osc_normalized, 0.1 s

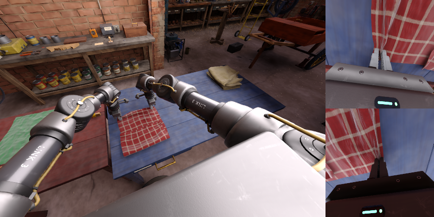R 664 -143 794, 0 -1 -100, 100 1 0, 2. L 649 100 794, 0 1 -100, -100 -1 0, 9. Base. Camera 119 -28 1458, 58 -23 -78, -37 -93 0

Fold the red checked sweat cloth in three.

[-0.004, -0.002, 0.009, 0.000, 0.000, 0.000, 1.00, -0.004, 0.001, 0.013, 0.000, 0.000, 0.000, 0.85, 0.000, 0.000, 0.000]
